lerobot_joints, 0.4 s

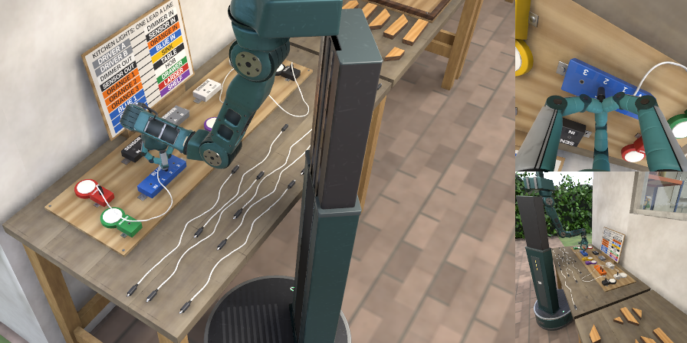R joints 31 12 85 -41 -104 -85, 348 -241 62, 0 -1 -100, 69 73 -1, 0, tips 0 -5 136, 7 4 137, -6 4 136. Torso joints 833. Base. Camera 185 1076 1346, -7 -70 -71, -100 9 1
{"j1.pos": 30.8, "j2.pos": 12.3, "j3.pos": 85.1, "j4.pos": -40.6, "j5.pos": -103.8, "j6.pos": -85.1, "grip.pos": 0, "thumb_x.pos": 0.0, "thumb_y.pos": -4.7, "thumb_z.pos": 136.2, "index_x.pos": 6.8, "index_y.pos": 3.9, "index_z.pos": 136.8, "middle_x.pos": -6.4, "middle_y.pos": 3.7, "middle_z.pos": 136.0, "t1.pos": 833.3, "forward.pos": 0.0, "left.pos": 0.0, "turn_left.pos": 0.0}

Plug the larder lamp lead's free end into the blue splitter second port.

{"j1.pos": 31.0, "j2.pos": 12.4, "j3.pos": 82.1, "j4.pos": -39.9, "j5.pos": -101.7, "j6.pos": -83.5, "grip.pos": 22, "thumb_x.pos": 0.0, "thumb_y.pos": 19.0, "thumb_z.pos": 111.4, "index_x.pos": -24.1, "index_y.pos": -14.0, "index_z.pos": 98.2, "middle_x.pos": 23.6, "middle_y.pos": -13.3, "middle_z.pos": 98.6, "t1.pos": 832.3, "forward.pos": -0.1, "left.pos": 0.0, "turn_left.pos": 0.0}
